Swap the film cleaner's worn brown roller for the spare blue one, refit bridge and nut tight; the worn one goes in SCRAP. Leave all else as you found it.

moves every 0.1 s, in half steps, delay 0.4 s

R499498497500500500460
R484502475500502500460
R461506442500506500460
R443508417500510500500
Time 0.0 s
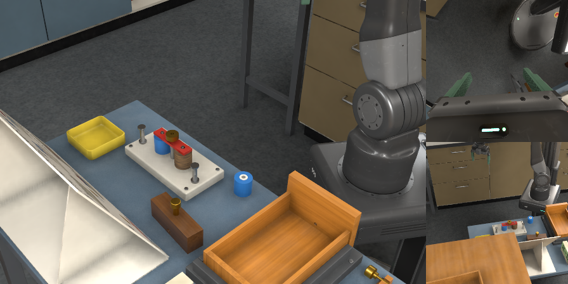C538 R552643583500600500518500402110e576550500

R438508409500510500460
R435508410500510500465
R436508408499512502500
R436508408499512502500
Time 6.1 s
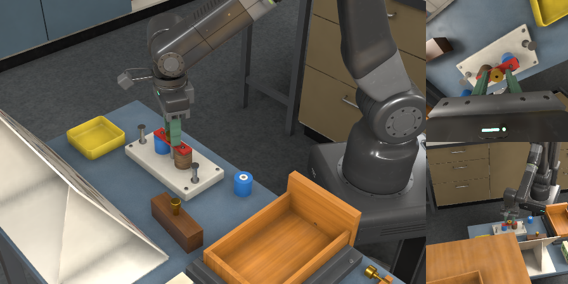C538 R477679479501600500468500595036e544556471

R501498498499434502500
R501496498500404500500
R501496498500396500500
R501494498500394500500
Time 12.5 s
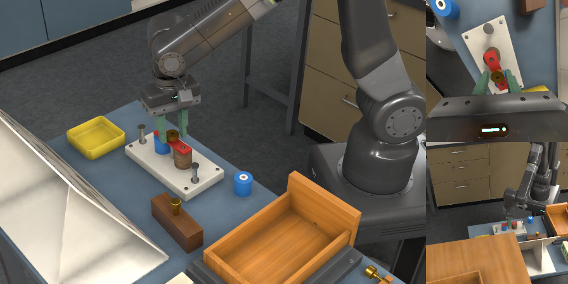C538 R477679479500600500404500473035e544556471

R503498499502614501500
R502498501502614501500
R502500501500606500500
R502500501500566500500
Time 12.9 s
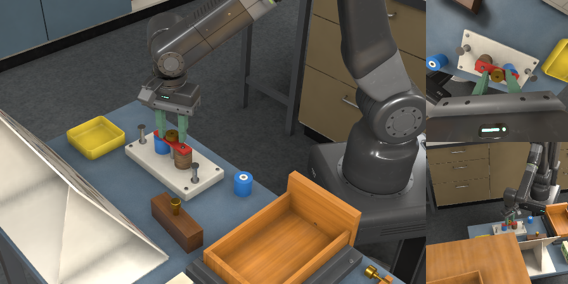C538 R477679479500600500416501554035e544556471

R500498500500524500500
R501498498
hold
R503500499500500500480
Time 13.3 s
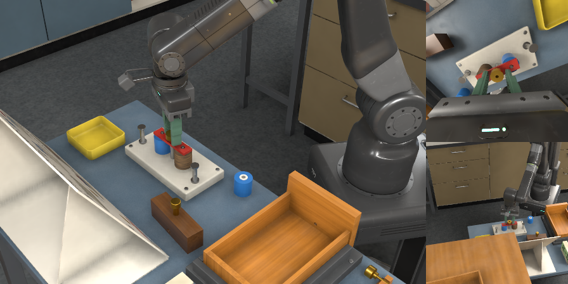C538 R477679479500600500470500595035e544556471

hold
R502498501
hold
R503498499500492500500
R503496499500456500500
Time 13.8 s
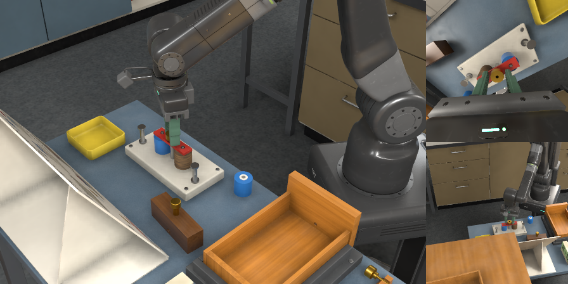C538 R477679479500600500472500596034e544556471

R503496499499416502500
R503494499499396502500
R503494499500392500500
R503492499500392500500
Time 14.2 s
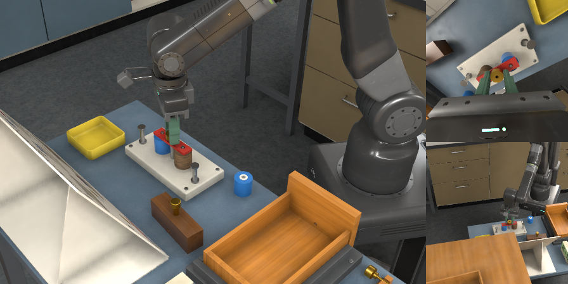C538 R477679479500600500466500594027e544556471

R503492499500392500500
R503492499500392500500
R503492499500394500500
R503492499500394500500
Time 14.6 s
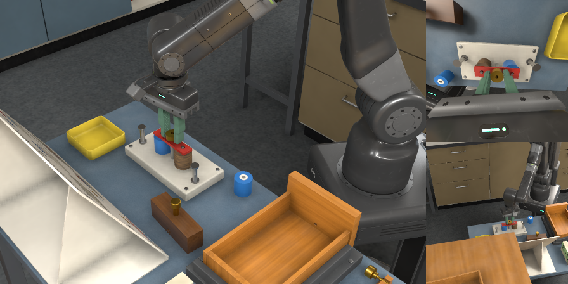C538 R477679479500600500411500546027e544556471

R503492499500392500500
R503492499500392500500
R503492499500392500500
R503492499500392500500
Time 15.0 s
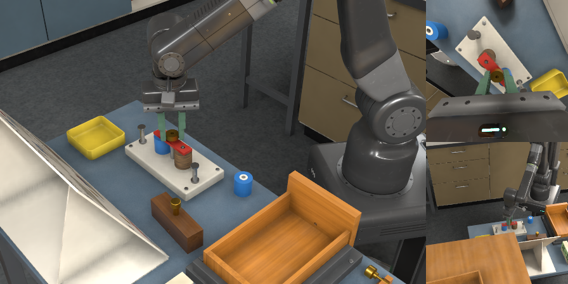C538 R477679479500600500405500469027e544556471

R503492499500392500500
R504492500500392500500
R504492500500392500500
R504492500500394500500
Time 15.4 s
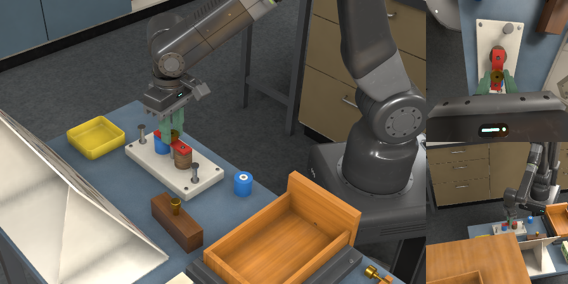C538 R477679479500600500456500410027e544556471

R504492500500394500500
R504492500500392500500
R504492500500392500500
R504492500500392500500
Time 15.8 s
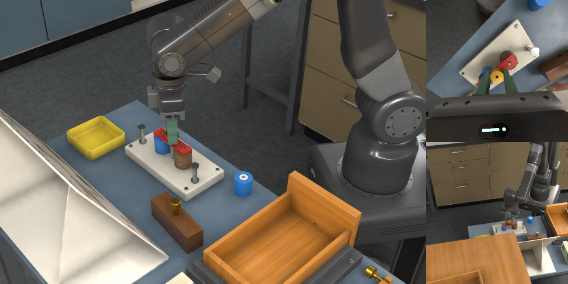C538 R477679479500600500533500406027e544556471

R504492500500392500500
R502492501500392500500
R502492501500394500500
R502492501500394500500
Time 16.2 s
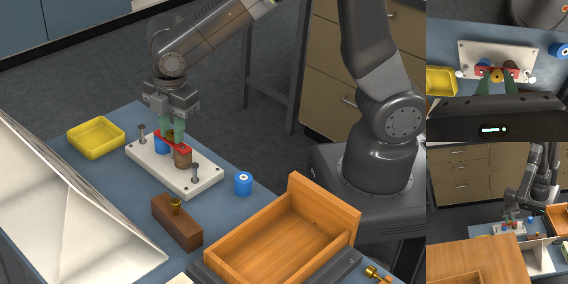C538 R477679479500600500590500457027e544556471

R502492501500392500500
R502492501500392500500
R502492501500392500500
R502492501500392500500
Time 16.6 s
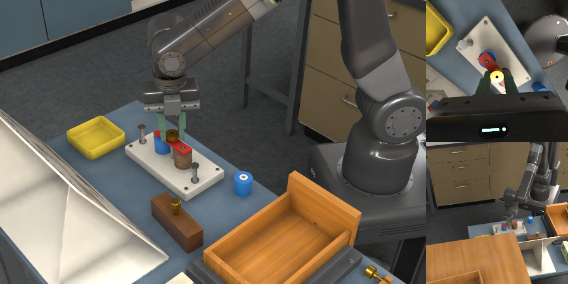C538 R477679479500600500594500534027e544556471

R502492501500400500500
R502492501500436500500
hold
hold
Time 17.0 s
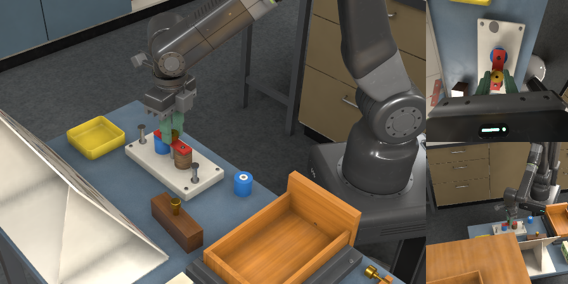C538 R477679479500600500541500591027e544556471

hold
R503494499500502500510
R503494499500504500508
R503496499500506500500
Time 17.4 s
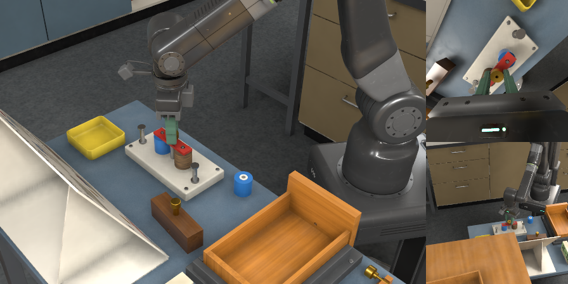C538 R477679479500600500504500600027e544556471

R503498499500506500500
R502502501500508500500
R502502501500518500500
R504502502500554500500
R503500499500592500500
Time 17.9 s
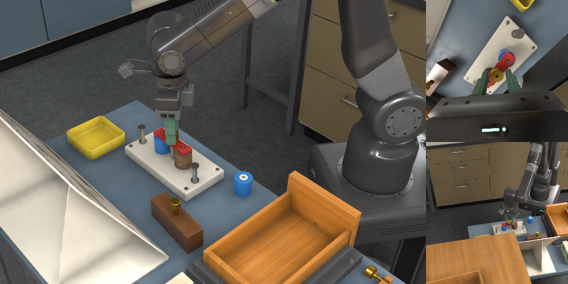C538 R477678479500600500507500600035e544556471

R503498499500610500500
R503498499500614500500
R502500501500614500500
R502500501500614500500
